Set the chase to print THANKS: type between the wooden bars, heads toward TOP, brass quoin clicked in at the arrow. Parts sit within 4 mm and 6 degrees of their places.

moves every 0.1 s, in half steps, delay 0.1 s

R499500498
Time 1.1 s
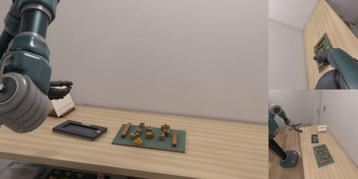C515 R433563511536495593586541469096t515488623i521606624m504606625r487607622l472604602e437494462

Rm500498500
Ri498500500m500481499r500489501l500498501
Ri496500500m500456485r500458494l502476507
Ri495500500m502445462r502437467l506446496
Rm502459456r503449447l507439468
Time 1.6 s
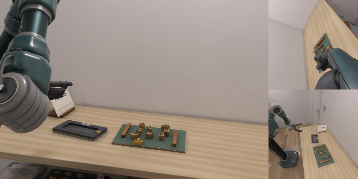C515 R433564511536495593585541469086t515488623i518605624m504572617r487577620l473589608e437494462

Ri498500500m502482469r502477457l505461455
Rl501489465
Rm500499494r500500496l500501484
Rm500500495r500500498l500501494
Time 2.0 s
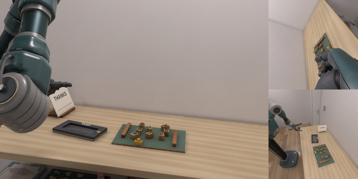C515 R433564511536495593585541469072t515488623i516605624m506543579r490540571l478538564e437494462

R498496500r500500495l501500497
R498486500r500500498e500488500
R499474498r500500498e500474502
R499462498r500500499e500462502
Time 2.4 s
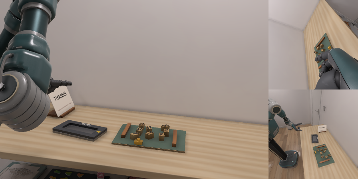C515 R433561511536495593585541469072t515488623i515605624m506544574r490540568l479539560e437493461

R499454498e502456500
R499444498e505450495
R499446498e505452495
R499452498e502456499
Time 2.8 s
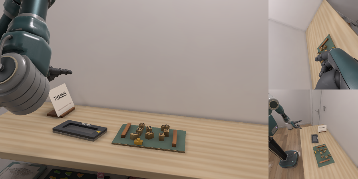C515 R433551511536495593585541469072t515488623i515605624m506544574r490540567l479539560e437483461

R498458500e500458502
R498458500e500458502
R499458498e500458500
R499458498e500460502
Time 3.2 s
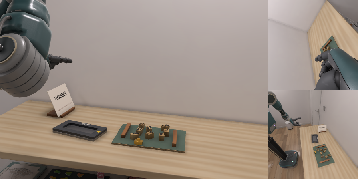C515 R433542511536495593585541469072t515488623i515605624m506544574r490540567l479539560e437474461

R499456498e500458500
R499458498e500460502
R499458498e500458502
R499458498e500458502
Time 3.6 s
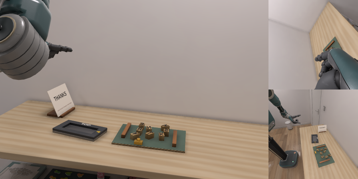C515 R433534511536495593585541469072t515488623i515605624m506544574r490540567l479539560e437465460

R499456498e500458500
R497458497e500460502
R499460498e499460504
R498468500e496464507
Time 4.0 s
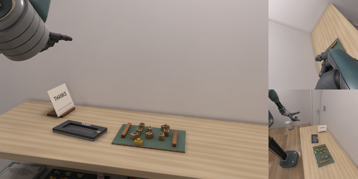C515 R433525511536495593586541469072t515488623i515605624m506544574r490540567l479539560e437456461

R498478500e496476507
hold
R499496498
hold
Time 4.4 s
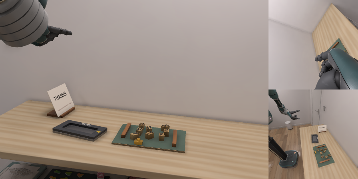C515 R433521511536495593586541469072t515488623i515605624m506544574r490540567l479539560e437450462

hold
hold
B501499501
B507494506
B518485517
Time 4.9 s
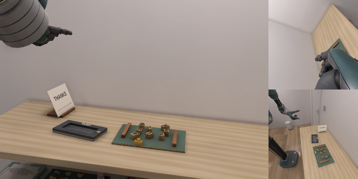C515 R433520511536495593586541469072t515488623i515605624m506544574r490540567l479539560e437450462

B530476529
B540468538
B545465541
B544465540
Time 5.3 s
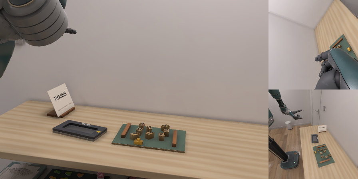C515 R436520520529495595588541475072t515488623i515605624m506544574r490540567l479539560e444450472

B537471535
B527479526
B514489514
hold
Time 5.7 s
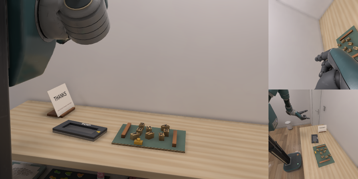C515 R443521536520495598589542484072t515488623i515605624m506544574r490540567l479539560e454450487

hold
hold
hold
hold
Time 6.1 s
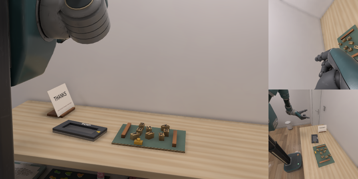C515 R441520535519494598590541485072t515488623i515605624m506544574r490540567l479539560e454450487

hold
hold
hold
hold
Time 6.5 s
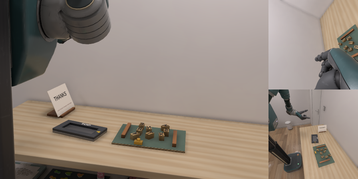C515 R442520536519495598590542485072t515488623i515605624m506544574r490540567l479539560e454450488

hold
R516502500494498500500t500503501i500497501e534504511
R535506501485496500500t500509501i500492501e571508520
R558512500475496500500t500511501i500489501e605514525
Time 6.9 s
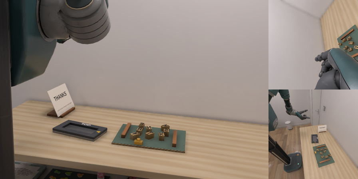C515 R443520536518496598590541485071t515488623i516605624m506544574r490540567l479539560e457451488

R570516501471494501500t500511500i500488500e617510511
R578520501467492500500t500512500i500487500
R582524502465492499500t500513500i500487500
R582526502463492501500t500514500i500487500e622512475
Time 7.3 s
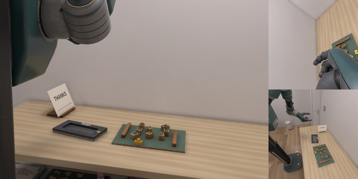C515 R457525537514516598590538481049t515502624i516589625m506544574r490540567l479539560e480452490

R580530504463492501500t500512500i500487500e628526475
R581534506463492501500t500510500i500488500
R579536508463492499500t500509500i500489500
R575536505465492499500t500509500i500496500e605546461
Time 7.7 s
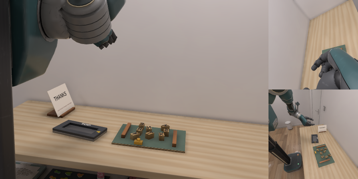C515 R475533538508542590591533477026t515518624i516573625m506544574r490540567l479539560e505455484

R573538504465494499500t500508500i499496500e616576466
R577542507463494501500t500506498i500492498m500500499r500501499l500500499e610588464
R576546509463492501500t500501500i500499500m500500501e588580463
R572548508463492499500t500504499i500496499m500500501e569568464
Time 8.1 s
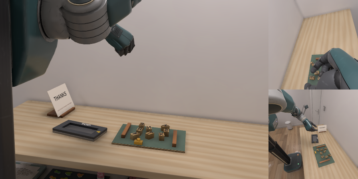C515 R491542539503565576593527473012t515527624i515566625m506543574r490540566l479539560e527468476

R566548507463492499500t501514497i502489497m500500498r500500498l500501498e551558470
R564550506465492499500t500499500i500501500m500501500r500500501l500500501e539552475
R564552506465492499500t500506499i500494499m500500499r500500499l500500499e532552481
R564554506463492499500t499492502i498508502m500500502r500500501l500500501e523550489
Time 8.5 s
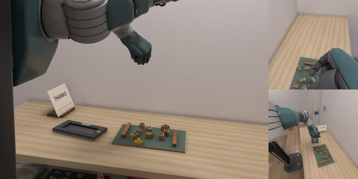C515 R506553540499583556594520473000t516536622i517558623m506544573r490540565l478539558e539481470

R560554507463492501500m500500501
R558556509463492501500m500500501
R554556508465492499500e497530518
R549558509465492499500e496538522
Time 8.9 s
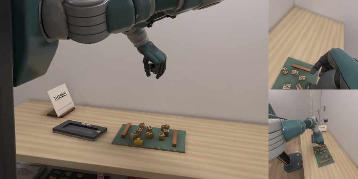C515 R520566541495595532596513474011t515529624i515565625m506544575r490540566l478539559e541489470

R547560508463492499500e491538529
R546560508463492499500
R542560507465492499500
R536560505465492499500
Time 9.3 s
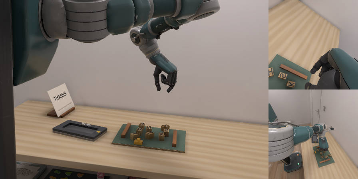C515 R529577542494600508597507477012t515528624i515565625m506544575r490540566l478539559e539496476

R533562507465492499500
R535570507465492499500
R533580507467492500500
R528584503477494500500e462578536
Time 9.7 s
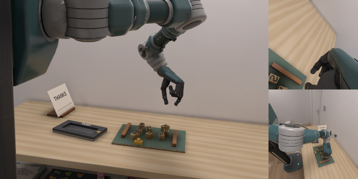C515 R539593542494597478598502482012t515528624i515565625m506544575r490540566l478539559e532505486

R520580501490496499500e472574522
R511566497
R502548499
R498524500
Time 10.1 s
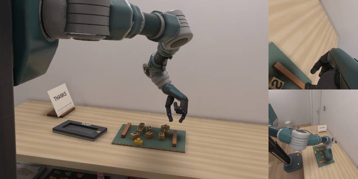C515 R544608543494594467599501484012t515528624i515565625m506544575r490540566l478539559e526518491

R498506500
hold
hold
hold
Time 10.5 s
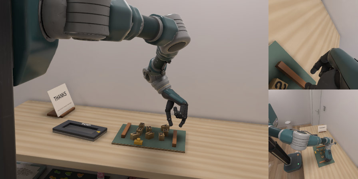C515 R544613543495594468599500485012t515528624i515565625m506544575r490540566l478539559e525521492

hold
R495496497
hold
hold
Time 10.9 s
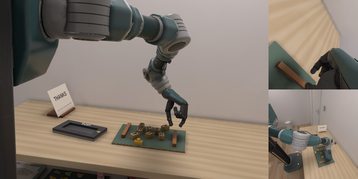C515 R544613543495595468599500485012t515528624i515565625m506544575r490540566l478539559e525520492

hold
R497514495
R498530493
R497538495
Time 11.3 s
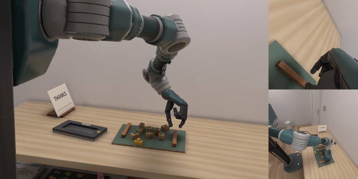C515 R544615542495594468599500485012t515528624i515565625m506544575r490540566l478539559e525521492

R498534500
R497532497
R497530497
R497522497
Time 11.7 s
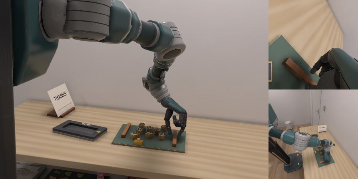C515 R544622542495594468599500485012t515528624i515565625m506544575r490540566l478539559e522527493

R499516498
hold
hold
R496498499
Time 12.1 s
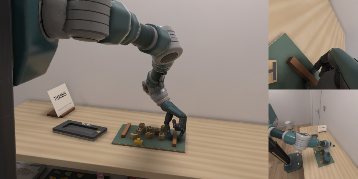C515 R544626542495594468599500485012t515528624i515565625m506544575r490540566l478539559e520530493

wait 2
Rt500503500i500499500
Rt500505500i500496500
Rt500505500
Rt500504500i500496500
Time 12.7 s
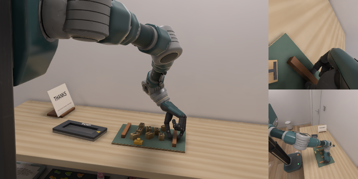C515 R544626542495595468599500485009t515530624i515564625m506544575r490540566l478539559e520530493

Rt500504500i500496500
Rt500504500i500496500
Rt500502499i500497499
Rt501508497i501492497m500500498r500500498l501500499
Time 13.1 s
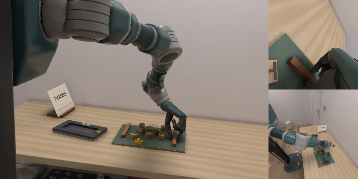C515 R544626542495595468599500485004t515534625i515561626m506544574r490540566l478539559e520530493

Rt501513495i502488495m500500497r500500497l501500497
Ri502488496m500500497
R499494498t501513496i502488496m500500497r500500497l501500497
R497476497m500500497r500500497
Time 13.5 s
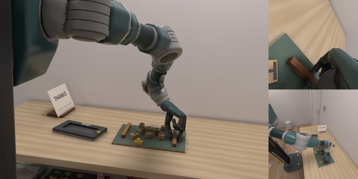C515 R544626542495595468599500485002t515535624i516560625m506544572r490540563l479539557e520530493

R492458498t502513496m500500497l501501498
R465452501500494500500m500500497r500500497l500500498
R435458502498486500500
R412474506498474500500m500500497r500501497l500500498
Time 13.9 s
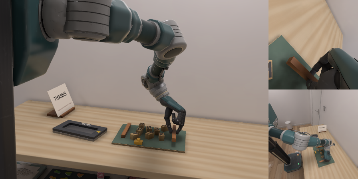C515 R541619542495595468599500486002t515535624i516560625m506544568r490540560l479540554e523524493

R405488509500466500500
R403496508500462500500m500500497r500501498l500501498
R407498507500462500500
R407500507500460500500m500501497r500501499l500501499
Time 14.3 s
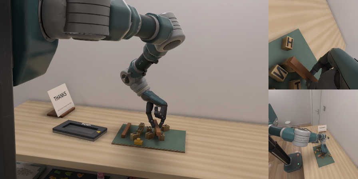C515 R523616544503594467600500509002t515535624i516560625m507544565r490541558l479540552e520520495

R405500507500460500500
R405500507500460500500
R405498507500462500500r499501499l500501500
R407498507500462500500
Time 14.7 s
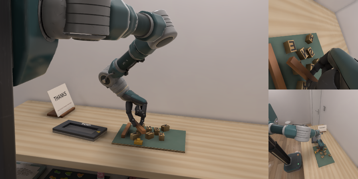C515 R506616546511594469594500534003t515535624i516560625m507545563r490542557l478541551e514518500

R405498507500460500500
R405500507500460500500
R405500507500462500500
R407500507500462500500e459508516
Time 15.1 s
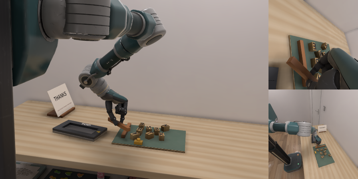C515 R487616548520594473581500559003t515535624i516560625m507545563r490542556l478542551e506518504

R408498505500460500500e471532507
R406500505500460500500e482546499
R408502505501462502500e477544500
R410504506502466500500e461528507
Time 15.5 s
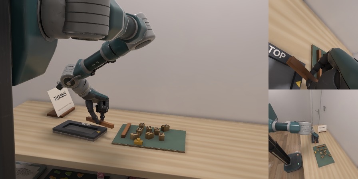C515 R466616551527594481558500582003t515535624i516560625m507545563r490542556l478542551e499523506

R416506505500472500500e452516510
R433514505500482500500e454516509
R454518503500492500500
R477512500
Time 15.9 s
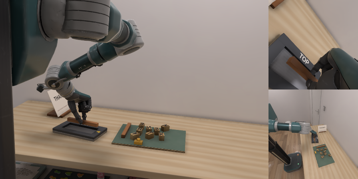C515 R450617552530594486541501591003t515535624i516560625m507545563r490542556l478542551e490528508

hold
hold
hold
hold
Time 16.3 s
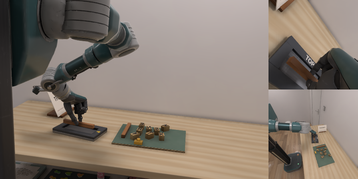C515 R446619553530594487539500592003t515535624i516560625m507545563r490542556l478542551e487529508

hold
hold
R500500500
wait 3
R499510498500498498500
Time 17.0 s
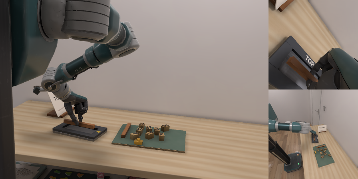C515 R447619553530594487539500592003t515535624i516560625m507545563r490542556l478542551e487529508

R500520500499498496500
R500520500498500493500
R498512501
R494506500
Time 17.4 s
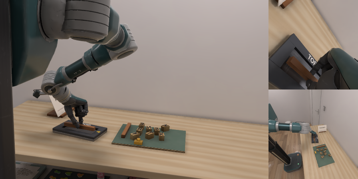C515 R447622553532594486538500592003t515535624i516560625m507545563r490542556l478542551e485531508

R492502500
R494502499501500502500
R497506497503500505500
R499510498502500507500
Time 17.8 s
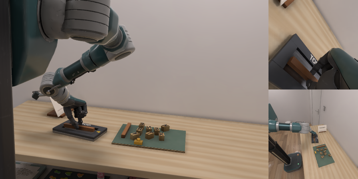C515 R446624553533593486539500592003t515535624i516560625m507545563r490542556l478542551e484532508

R500510498503500505500
R499506498
R499502498
hold
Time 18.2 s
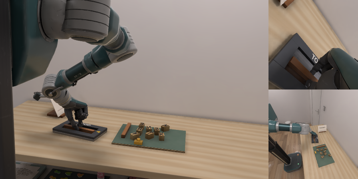C515 R446626553530595488539500592003t515535624i516560625m507545563r490542556l478542551e486533508

hold
Rt501506498i501493498
Rt500501500i500500501
Rt500499500i500501500
Rt500498500i500501500
Rt500498500i500502499
Rt500498500
hold
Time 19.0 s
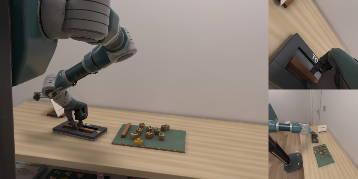C515 R446626553530595488539500592006t515533624i516563625m507545562r490542556l478542551e486533508

Rt501497500
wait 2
R498496500495500503500t500496501
R498494500486500507500
R496494493482500508500
